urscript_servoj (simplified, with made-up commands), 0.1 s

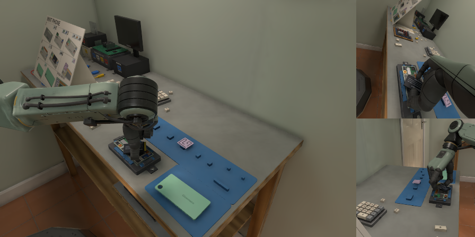R joints 60 9 88 37 -106 -92, 369 -274 26, -5 6 -100, 76 65 1, 20, tips 22 30 129, 23 82 130, 8 54 76, -13 52 68. Torso joints 731. Camera 40 -660 461, 67 48 -56, 58 -82 -2
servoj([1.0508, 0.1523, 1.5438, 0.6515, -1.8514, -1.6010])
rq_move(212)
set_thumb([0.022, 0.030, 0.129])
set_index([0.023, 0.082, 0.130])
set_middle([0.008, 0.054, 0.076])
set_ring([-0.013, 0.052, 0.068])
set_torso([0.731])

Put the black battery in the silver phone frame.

servoj([1.0510, 0.1584, 1.5291, 0.6472, -1.8568, -1.6089])
rq_move(245)
set_thumb([0.022, 0.035, 0.127])
set_index([0.024, 0.076, 0.128])
